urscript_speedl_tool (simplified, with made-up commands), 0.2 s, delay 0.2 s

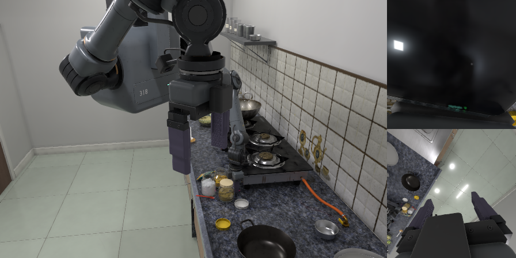R 10 221 432, 0 100 0, -60 0 -80, 94. L 201 891 1304, 1 100 0, 22 0 -97, 9. Base. Camera 903, -1 39 92, 100 2 0

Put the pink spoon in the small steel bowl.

right: speedl(in_tool([0.000, 0.000, 0.000, 0.00, 0.00, 0.00]), a=5)
right: rq_move(0)
left: speedl(in_tool([-0.002, -0.001, -0.087, 0.01, -0.01, 0.16]), a=5)
left: rq_move(255)
set_base([0.000, 0.000, 0.00])
